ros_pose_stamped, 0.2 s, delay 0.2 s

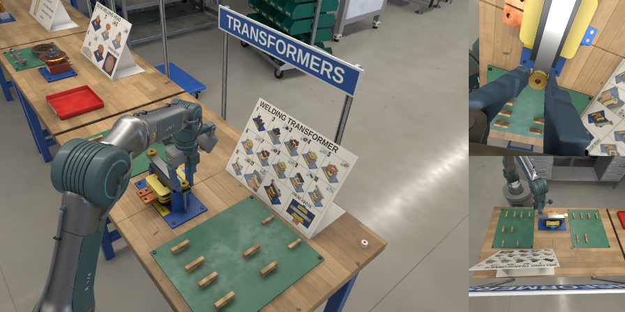R 517 329 134, 0 0 -100, 100 8 0, 31. Base. Camera 114 -413 929, 48 61 -63, 81 -59 4
pose: {position: {x: 0.5173, y: 0.3291, z: 0.1338}, orientation: {x: -0.677, y: -0.736, z: -0.001, w: 0.002}}
gripper: {position: 0.0306}
base: {forward: 0.0000, left: 0.0000, turn_left: 0.000}

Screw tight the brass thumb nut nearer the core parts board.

pose: {position: {x: 0.5127, y: 0.3166, z: 0.1338}, orientation: {x: -0.923, y: -0.386, z: 0.001, w: -0.002}}
gripper: {position: 0.0219}
base: {forward: 0.0001, left: 0.0000, turn_left: 0.000}
